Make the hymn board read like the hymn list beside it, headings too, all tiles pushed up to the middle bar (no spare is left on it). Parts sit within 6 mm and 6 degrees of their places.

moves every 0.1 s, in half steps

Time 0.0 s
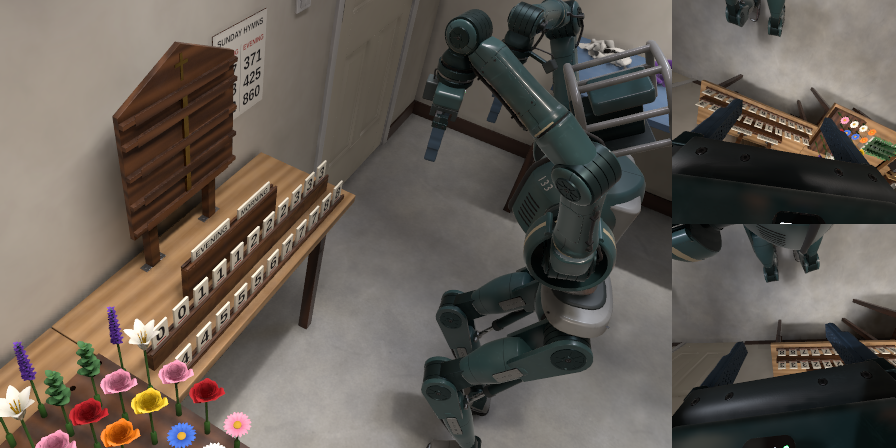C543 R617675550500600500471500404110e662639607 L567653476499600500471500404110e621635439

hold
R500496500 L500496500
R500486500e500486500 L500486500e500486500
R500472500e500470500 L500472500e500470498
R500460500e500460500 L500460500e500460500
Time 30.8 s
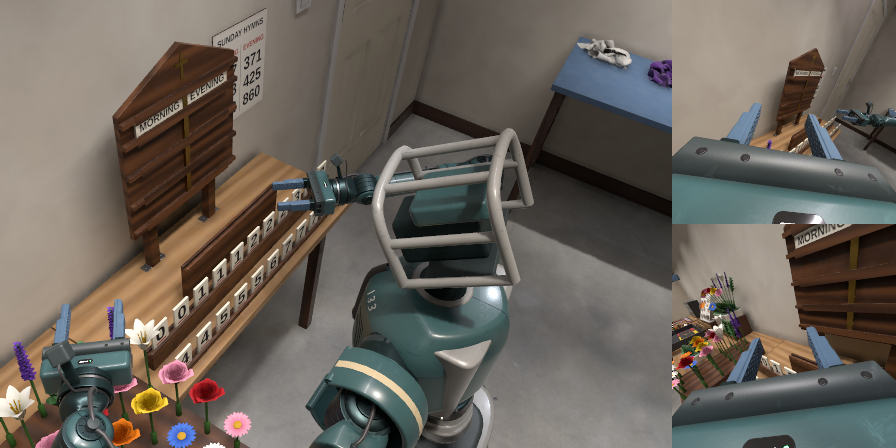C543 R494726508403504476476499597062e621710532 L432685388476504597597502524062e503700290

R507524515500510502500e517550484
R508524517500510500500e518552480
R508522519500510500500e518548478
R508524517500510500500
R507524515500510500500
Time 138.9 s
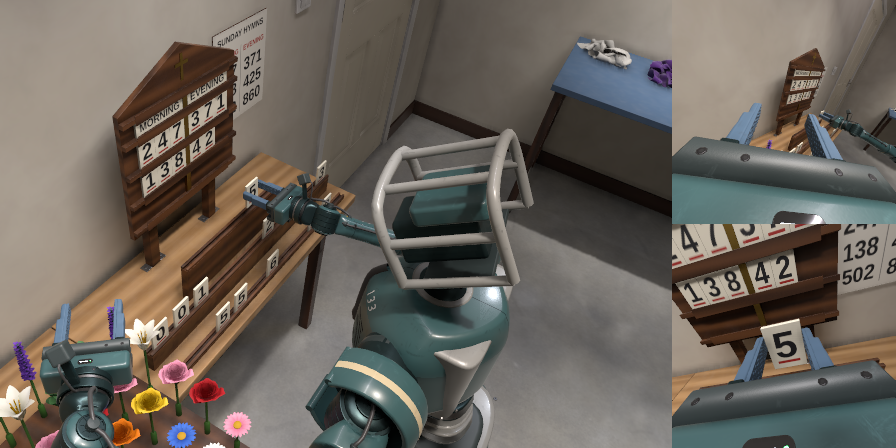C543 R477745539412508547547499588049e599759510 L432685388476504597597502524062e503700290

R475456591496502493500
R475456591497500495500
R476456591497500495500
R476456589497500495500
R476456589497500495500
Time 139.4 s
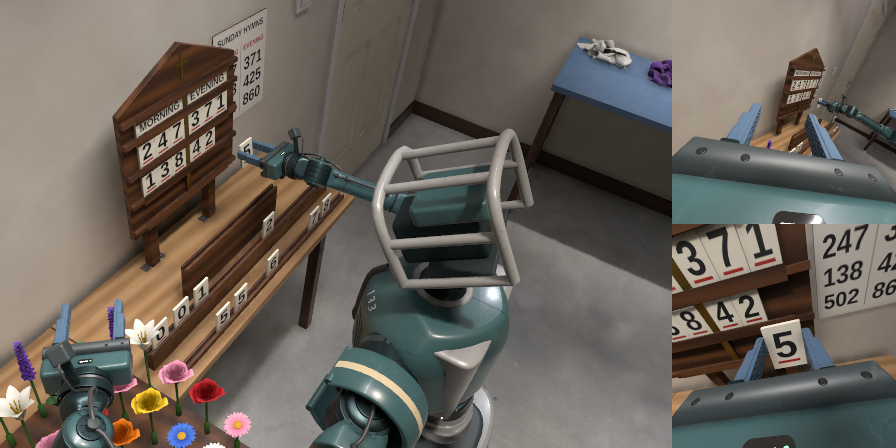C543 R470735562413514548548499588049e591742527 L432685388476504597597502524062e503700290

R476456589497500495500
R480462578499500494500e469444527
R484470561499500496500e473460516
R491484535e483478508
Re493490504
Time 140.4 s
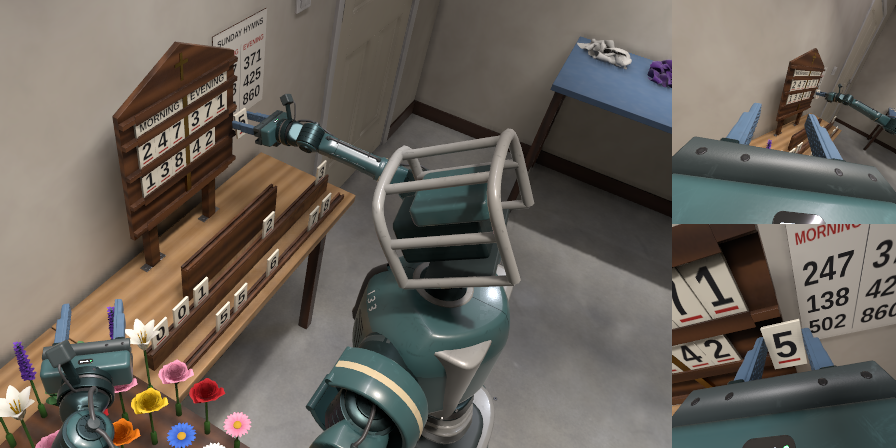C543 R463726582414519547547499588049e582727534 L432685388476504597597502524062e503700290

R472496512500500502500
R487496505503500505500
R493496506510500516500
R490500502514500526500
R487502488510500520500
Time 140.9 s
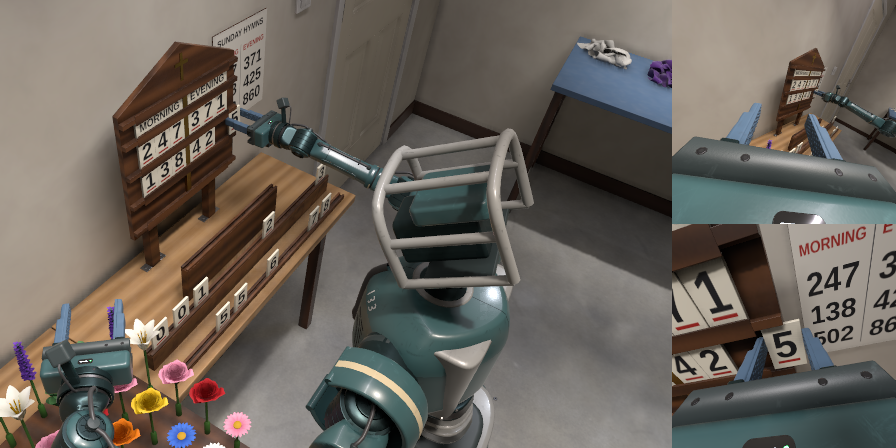C543 R459725583412505547547499588049e577732531 L432685388476504597597502524062e503700290

R486504474
R488502474
R491502479500500500510
R492502483500500500509
R495500485500498500500
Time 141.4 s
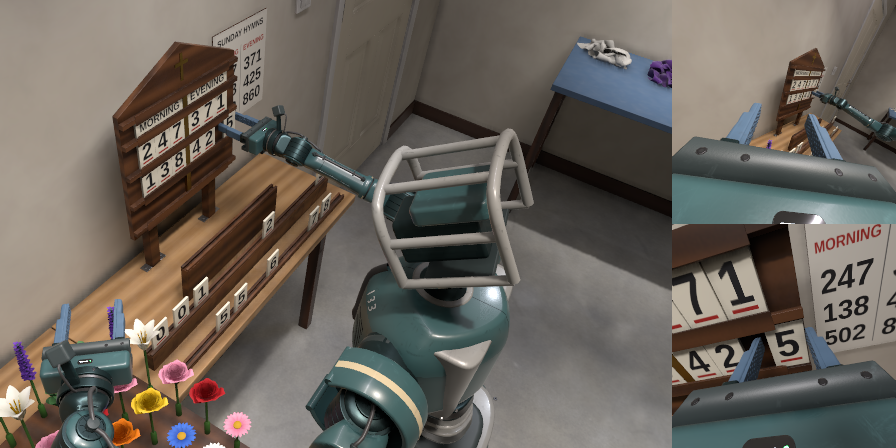C543 R456725578412502548548499588058e574738527 L432685388476504597597502524062e503700290

R494498481500486500500
R495498475500474500500
R494500473500478500500
R490502471500486500500
R486500472500492500500
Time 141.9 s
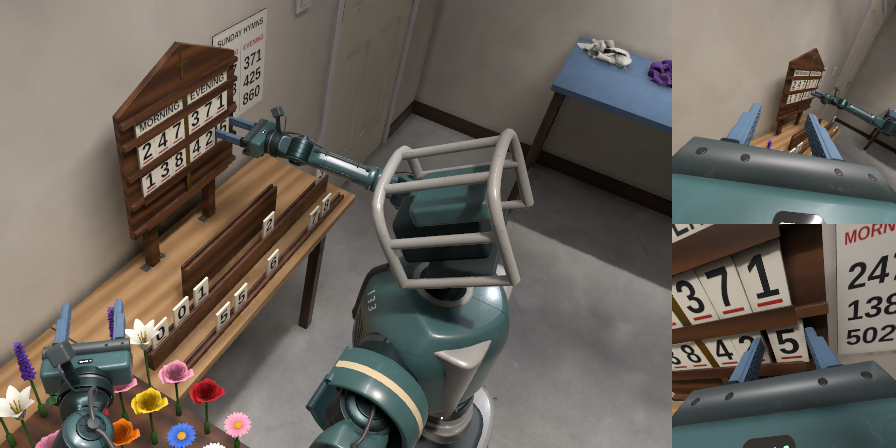C543 R454725570406502533533499594058e578731531 L432685388476504597597502524062e503700290

R490500482
R496500491
hold
hold
R524504489e524516497
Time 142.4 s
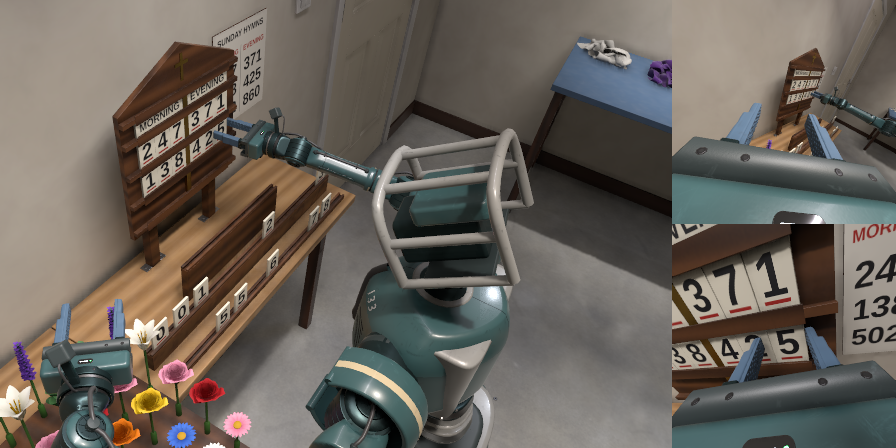C543 R454725569406502533533499594058e577732531 L432685388476504597597502524062e503700290

R548510477500498500504e550530493
R561532469500502500500e559552479
R561552460500506502500
R561564458500508502500
R562566456500508500500
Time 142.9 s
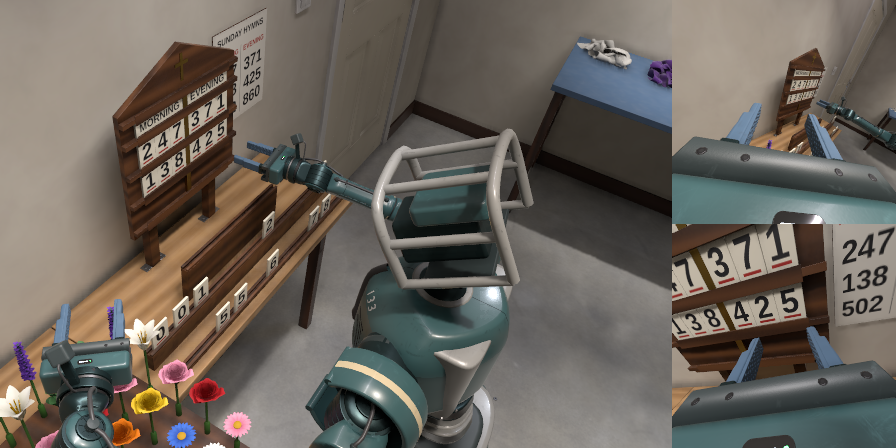C543 R470737558407502536536499593062e592747523 L432685388476504597597502524062e503700290

R562568456500510500500
R562568456500510502500
R563568458500510502500
R563568458502510500500
R560570456502508500500
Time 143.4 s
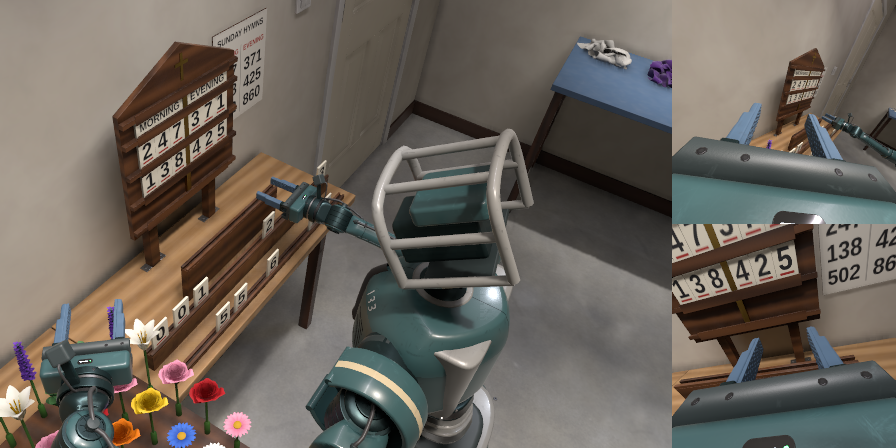C543 R487755546410501544544499590062e606764502 L432685388476504597597502524062e503700290

R556572457500508502500
R545580464500508502500
R531586473
R517580482
R508564488
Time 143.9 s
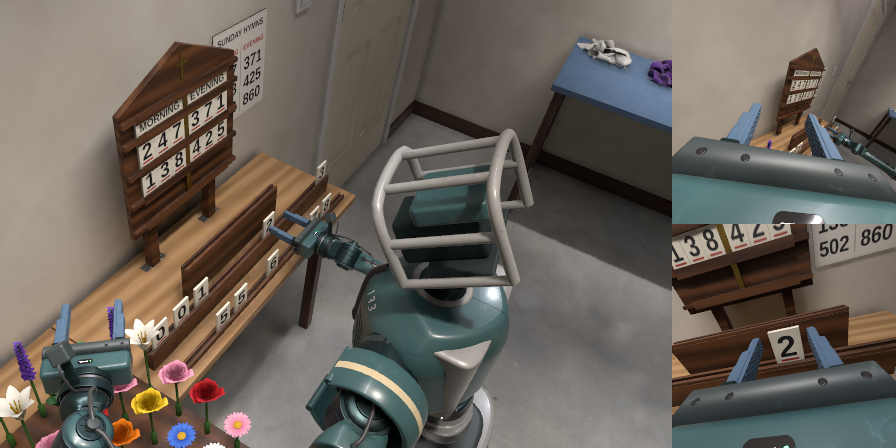C543 R496775538412500547547499588062e611773478 L432685388476504597597502524062e503700290

R503536493
hold
hold
hold
hold
R480502512
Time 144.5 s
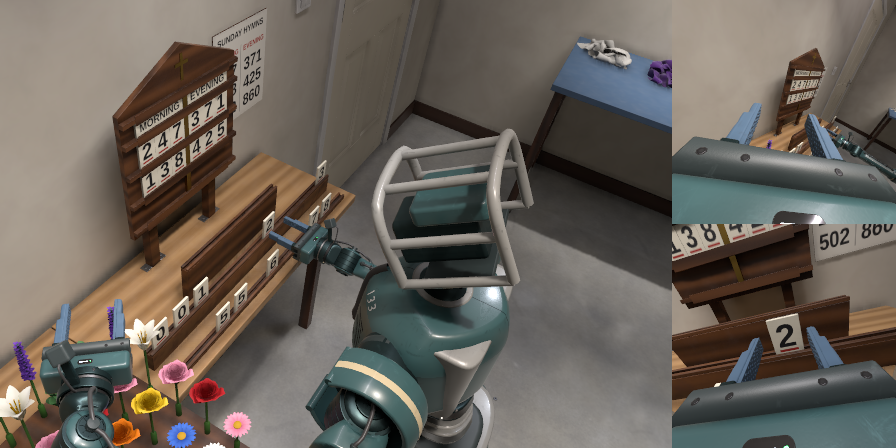C543 R496778538412500547547499588062e610774475 L432685388476504597597502524062e503700290

R464504522498500498500
R465502520
R480502510
R491500504
hold
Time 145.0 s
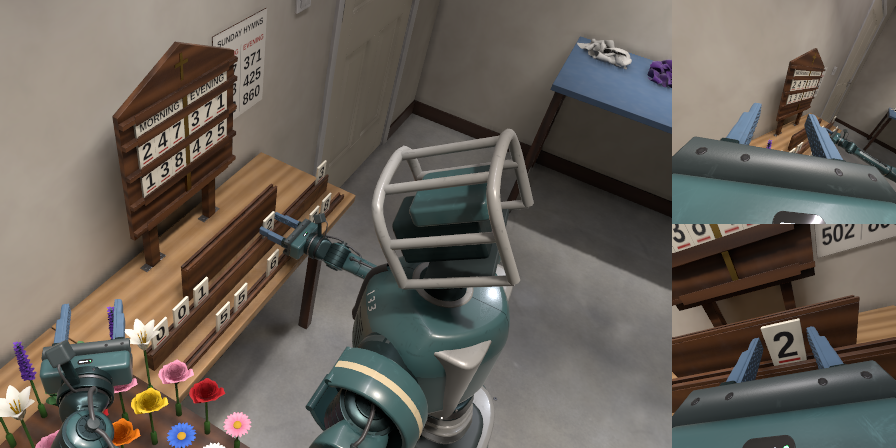C543 R489779542412501547547499588062e604774480 L432685388476504597597502524062e503700290

hold
R500500500500500500481
hold
hold
hold
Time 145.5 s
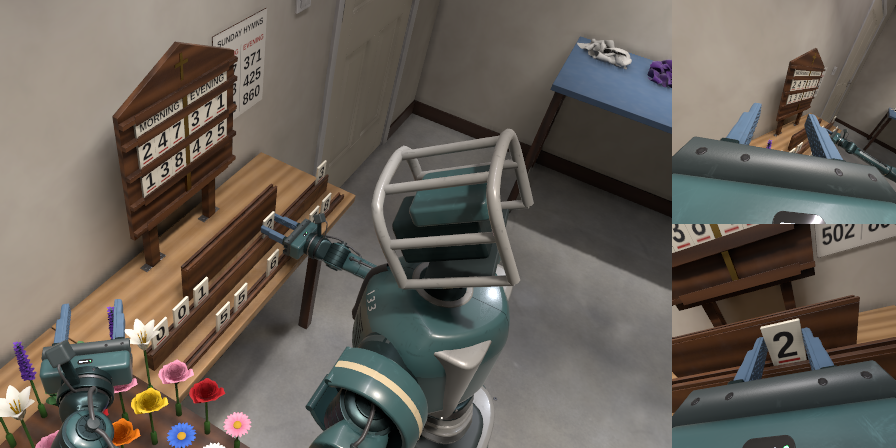C543 R489779542412501547547499588049e604774480 L432685388476504597597502524062e503700290

R500496500
R500478500500500500494
R500458500
R498432498e512490528
R495414497e508488535
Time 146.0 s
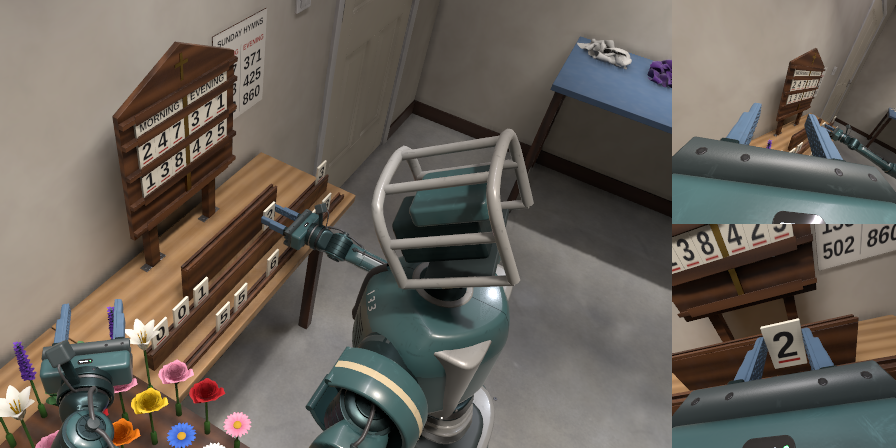C543 R489768541412501547547500588049e606773484 L432685388476504597597502524062e503700290

R477414487e489490537
R455426473500500498500e465496528
R434452457499500496500
R419476446497500495500
R412488441497500495500
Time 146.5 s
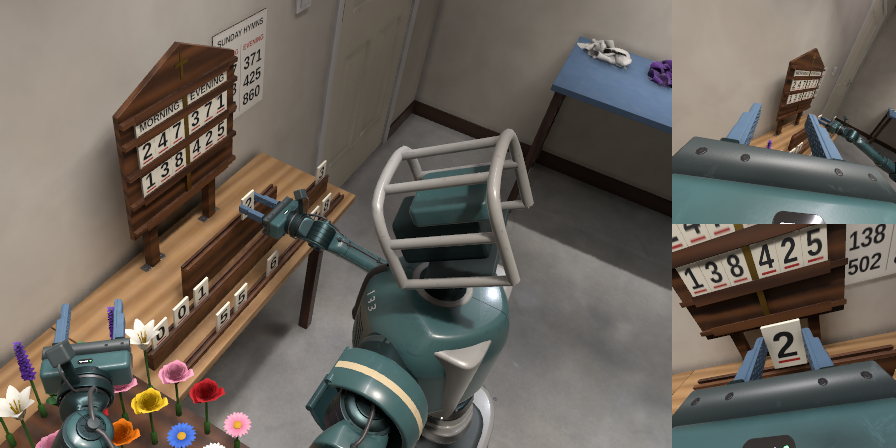C543 R473754531412505548548499588049e593773488 L432685388476504597597502524062e503700290

R412488441497500495500
R412488441497500495500e412496480
R412488441496500493500
R414488441496500493500
R414488441497500495500
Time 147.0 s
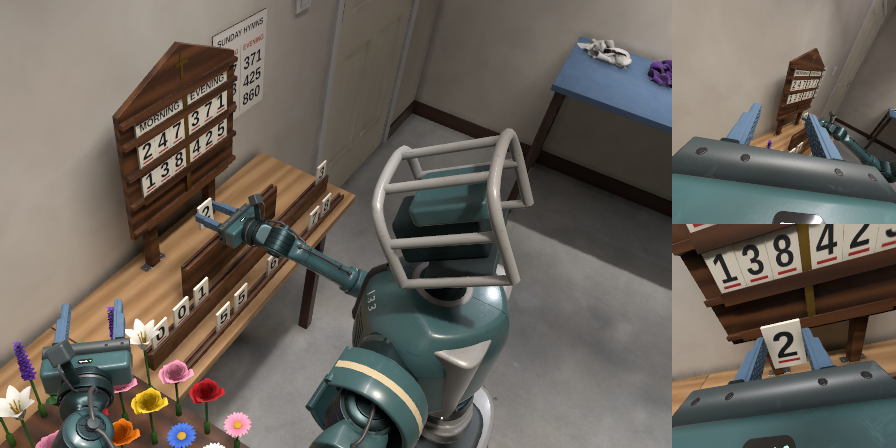C543 R449750515413511548548499588049e569771481 L432685388476504597597502524062e503700290

R412488441497500495500
R412488441497498495500e415470457
R412488441497498495500
R416490442497500495500e423458474
R428490450497500495500e437458491
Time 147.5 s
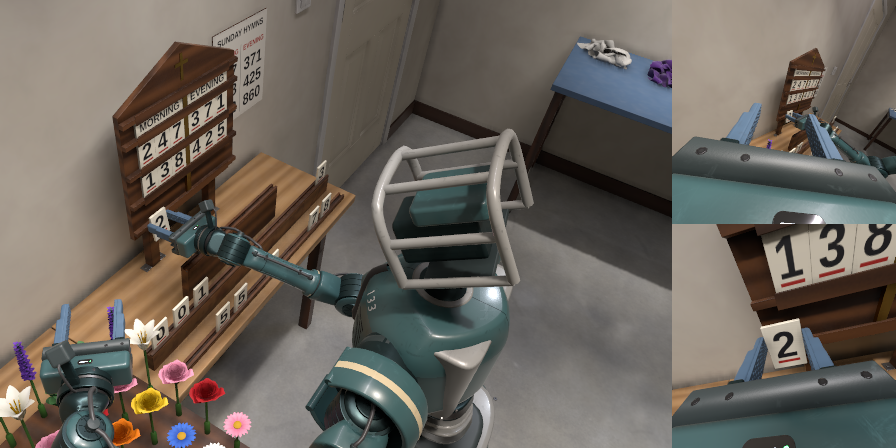C543 R425747499414516547548498588049e546762471 L432685388476504597597502524062e503700290

R445492463e452464494
R472496482
hold
R500500500
R500500500500500498500
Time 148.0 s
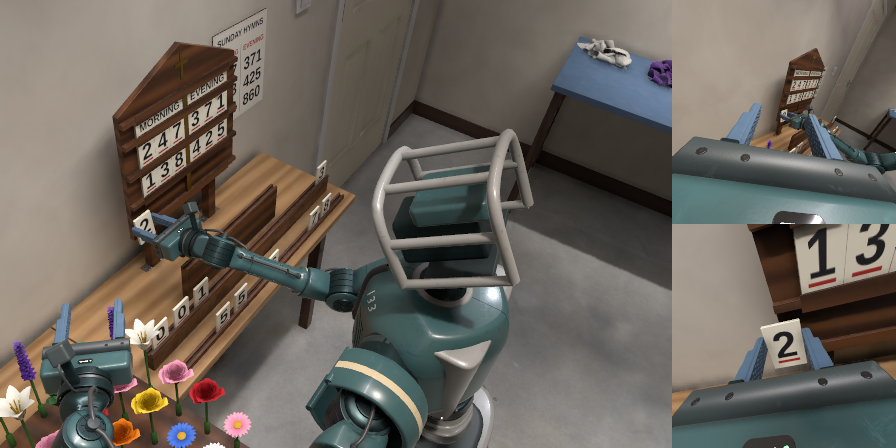C543 R420746496414517547548499588049e539758470 L432685388476504597597502524062e503701290

hold
hold
R483498508
R468494515498500500500
R474494514498500502500
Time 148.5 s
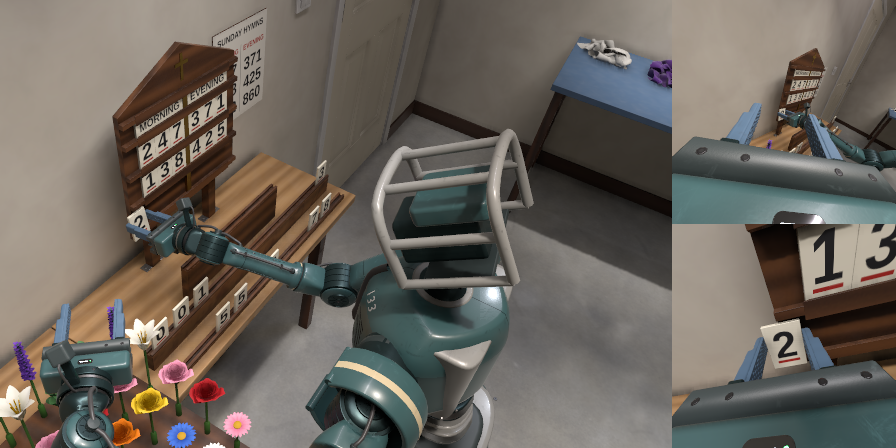C543 R415745498414518547548499588049e536754471 L432685388476504597597502524062e503701290

R487496507503500505500
R491496508510500516500
R494498509514500526500
R504500518510498520500
R515502530
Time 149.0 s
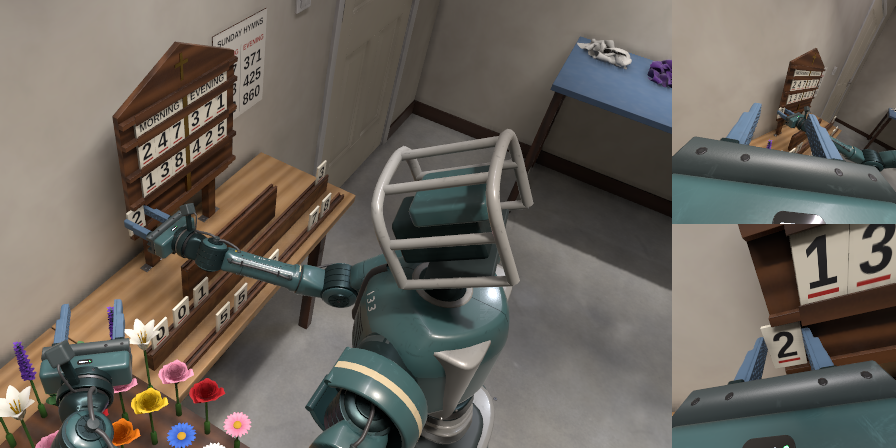C543 R415744501412501547547499588049e537755471 L432685388476504597597502524062e503701290

R527502549502500502500
R536500564500502502510
R540498573500500500509
R541498575500500500500
R540498573e535508548
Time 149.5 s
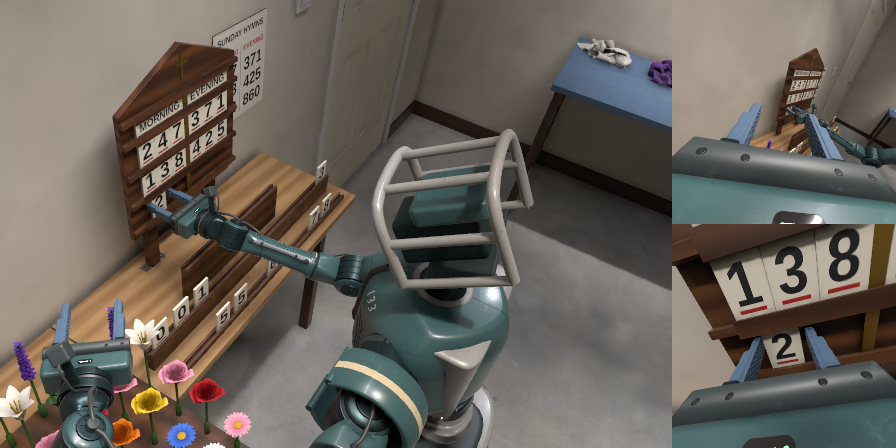C543 R424745517412501548548499588058e545759483 L432685388476504597597502524062e503701290

R539498567500502500500e531506540
R534498552502514500500
R526500535502524500500
R522500528500524502500
R521500530500516502500
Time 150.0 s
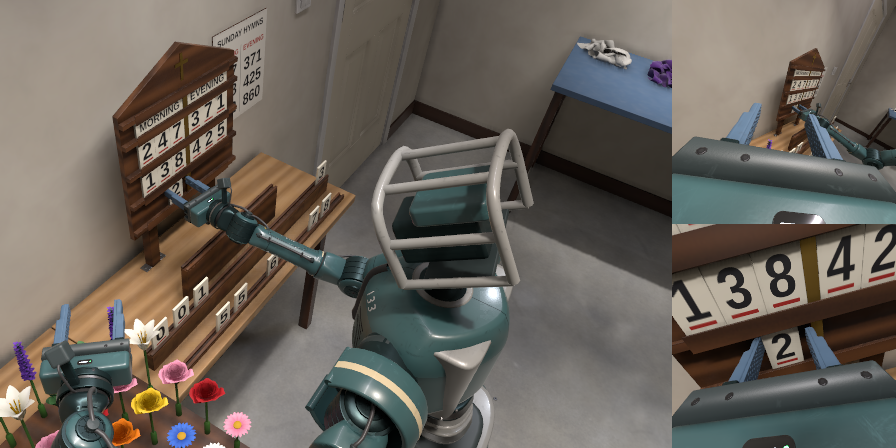C543 R432744530419500559559499581058e548761484 L432685388476504597597502524062e503700290

R518502527500508500500
R512500518
R504500507
R501498504
hold
hold
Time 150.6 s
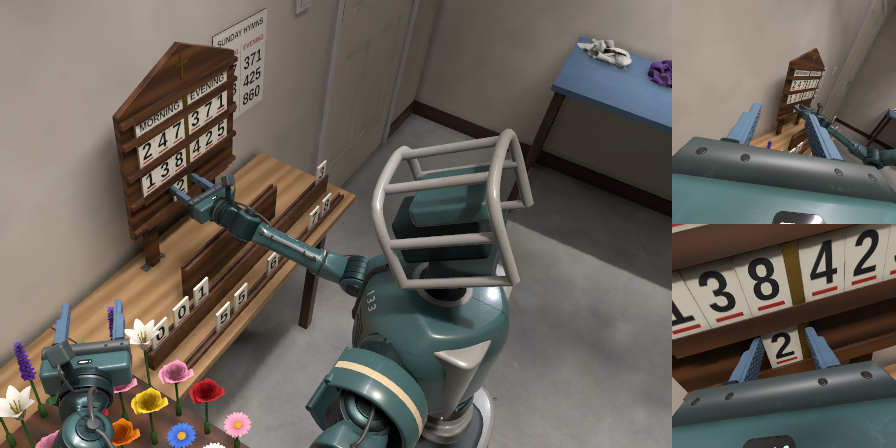C543 R434744534421500561561499579058e549761485 L432685388476504597597502524062e503700290

R519500482500502500500
R534504458500502500504
R532512430500498500500
R520518412500496500500e527530445
R512524401500494500500
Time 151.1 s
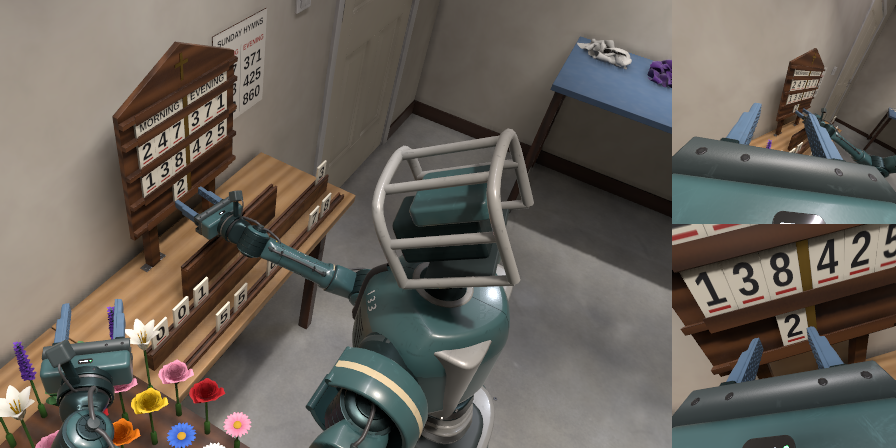C543 R441747521420501561561499580062e556767478 L432685388476504597597502524062e503700290

R511524399500494502500
R511524399500494502500
R512524401500494500500e524514460
R512524401500492500500e523510493
R512524401500492500500e520508500
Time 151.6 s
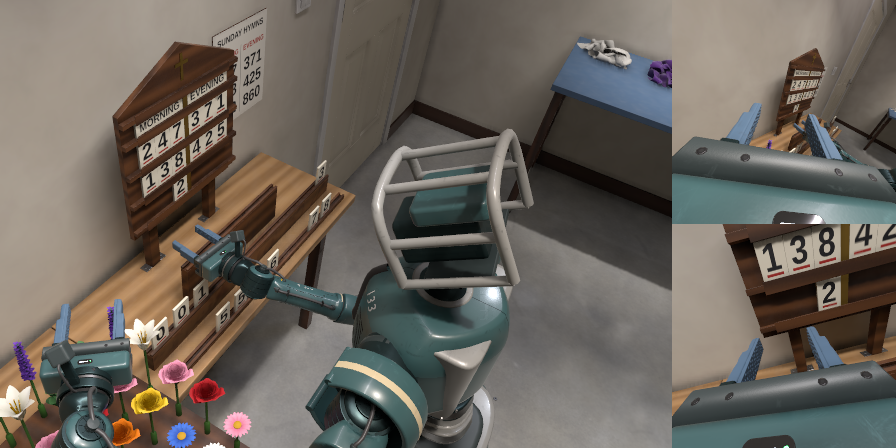C543 R444752496417500556556499583062e562772466 L432685388476504597597502524062e503700290

R512526401500494500500e513506495
R511524399500494500500e507504492
R511526399500494500500e502500498
R511526399500492500500e494498501
R506530405500494500500e486494503
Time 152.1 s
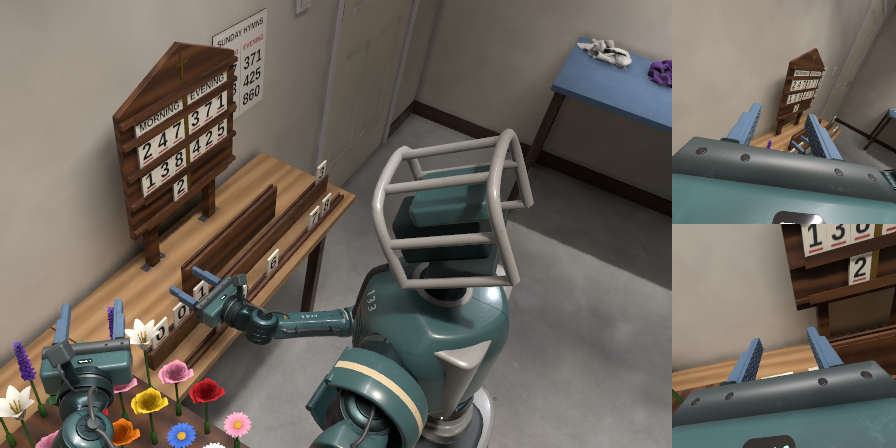C543 R448760465414500550550500586062e564773465 L432685388476504597597502524062e503700290

R501540408500494500500e475490497
R492552416e461484498
R485564430500498498500e450478496
R482560446e450474494
R486548462e457476491
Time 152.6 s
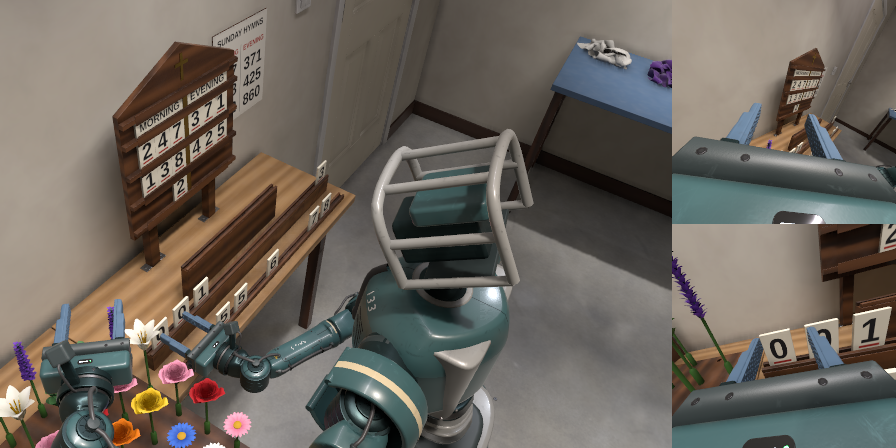C543 R445774445412499548548499588062e553768464 L432685388476504597597502524062e503701290

R491526479e476486495
hold
hold
hold
R480506510
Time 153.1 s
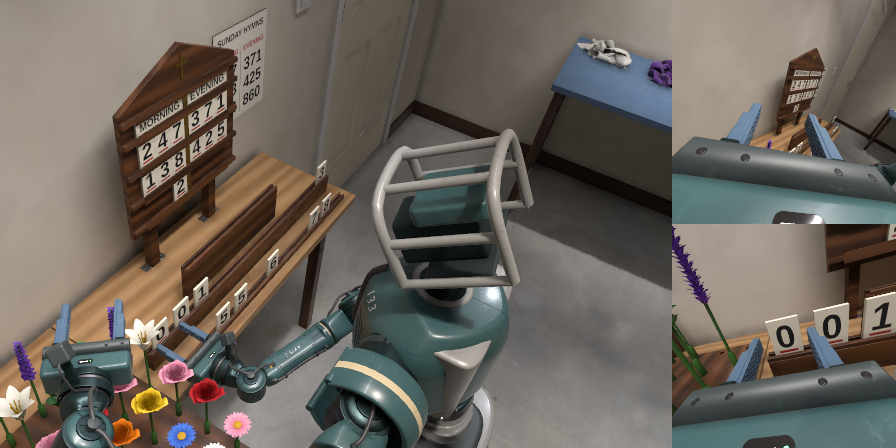C543 R444777442412500548548499588062e550766463 L432685388476504597597502524062e503701290

R463508520
R467504519
R480502510
R489500504
hold
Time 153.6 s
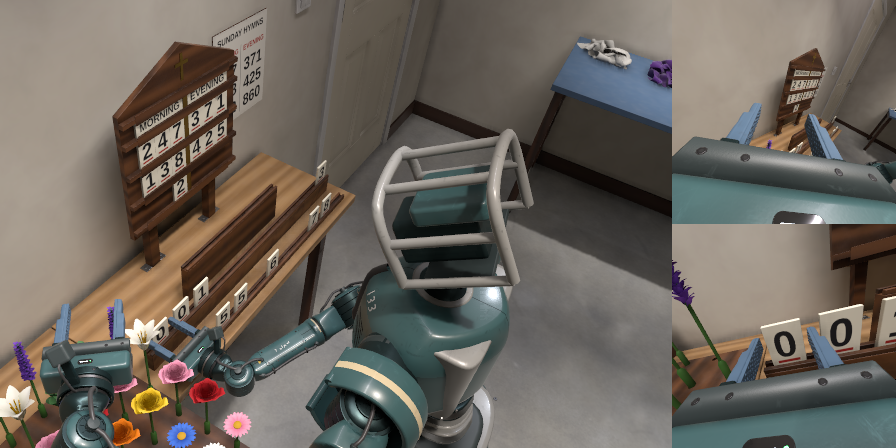C543 R437778446412500548548499588062e545763463 L432685388476504597597502524062e503701290

R500500500502502500500
R502500500502502500481
R500500500500500500500
hold
hold
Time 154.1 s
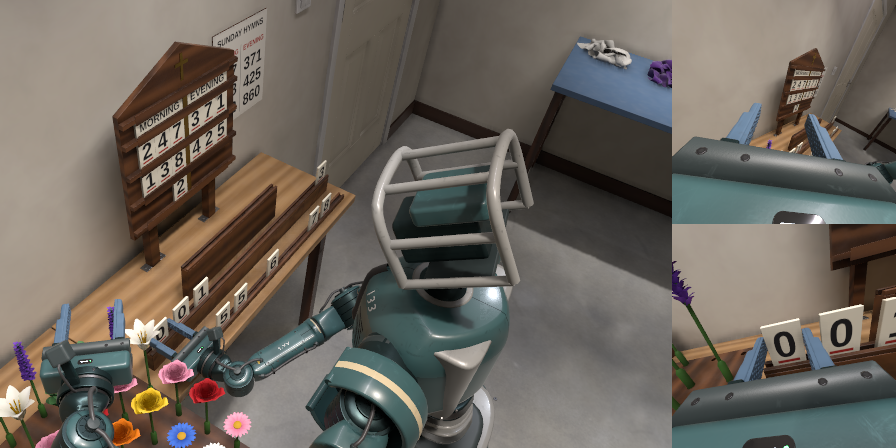C543 R437778446412500548548499588049e545763462 L432685388476504597597502524062e503701290

R500498500
R500482500500500500494
R500460500
R500436500
R498418500
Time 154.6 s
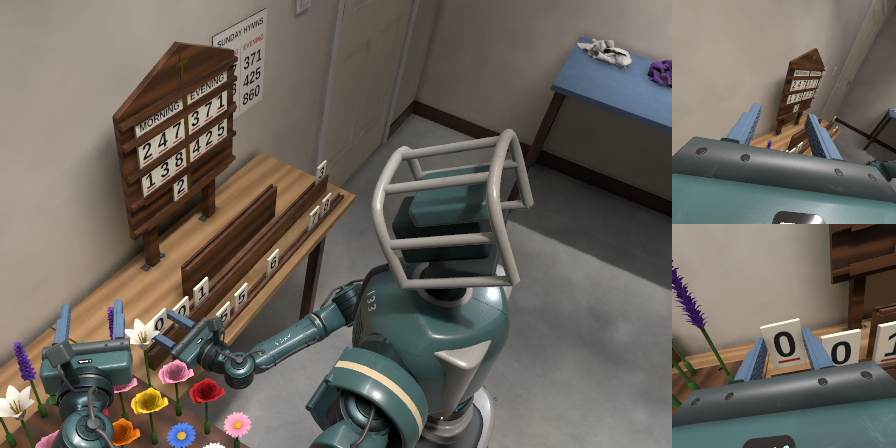C543 R438768446412500548548499588049e546763464 L432685388476504597597502524062e503701290

R495412513500500500500
R489420533500500498500
R478446560497500495500
R470468580496500493500
R466480591496500493500
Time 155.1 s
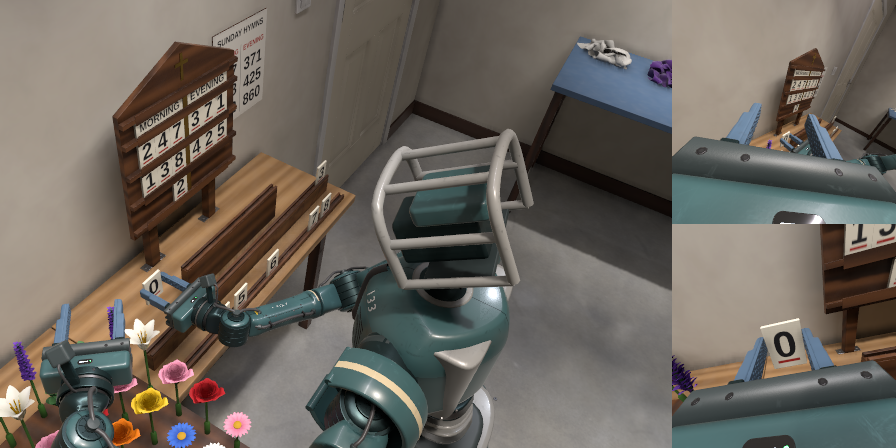C543 R432753460412505548548498588049e543760472 L432685388476504597597502524062e503701290

R467480593494500493500
R469482593494500493500
R469482593496500493500
R466482591496500491500
R468482589496500491500
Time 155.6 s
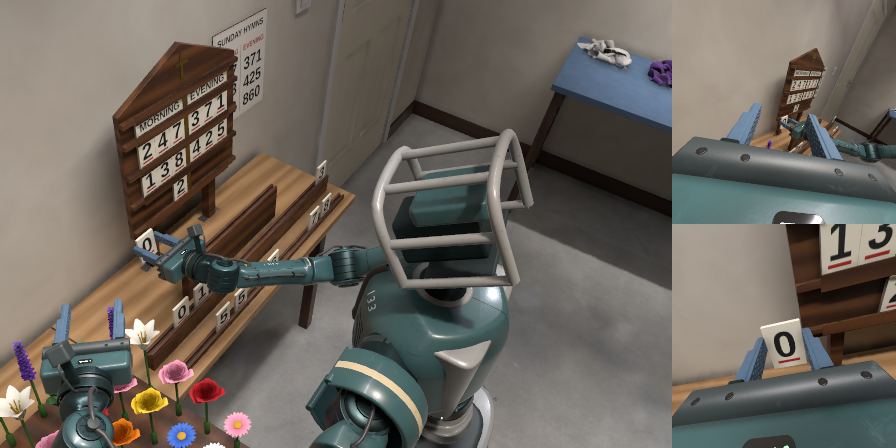C543 R423748485413514548548498588049e540754485 L432685388476504597597502524062e503701290

R475484575496500493500
R482488557497500497500
R490494531498500498500
hold
hold
R500498498
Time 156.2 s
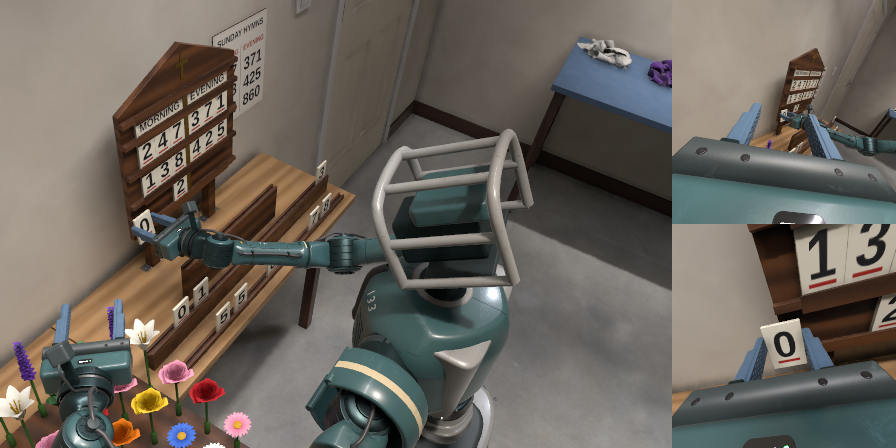C543 R420746496414518548548499588049e538749490 L432685388476504597597502524062e503701290

R496500499
R483500508
R472498514
R476496511502500502500
R487496507503500505500
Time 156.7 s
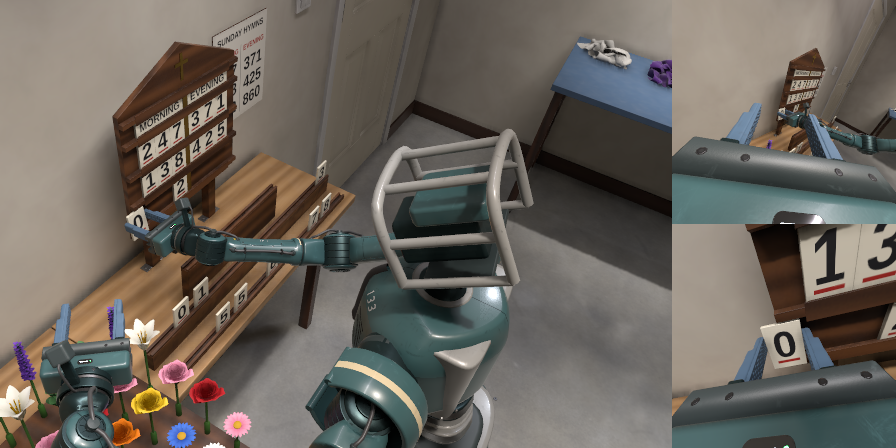C543 R415745498414517548548498588049e535746489 L432685388476504597597502524062e503701290

R491498506510500516500
R494500509514500526500
R504500518510498518500
R516502527506498507500
R522500534
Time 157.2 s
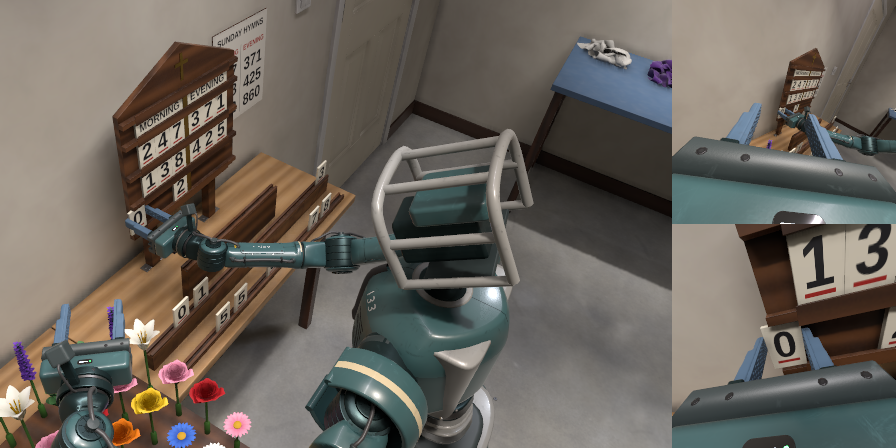C543 R415745502412501548548498588049e537748490 L432685388476504597597502524062e503701290

R522500538500500502510
R523498540500502500509
R523498540
R521500541500500500500
R521500539500502500500
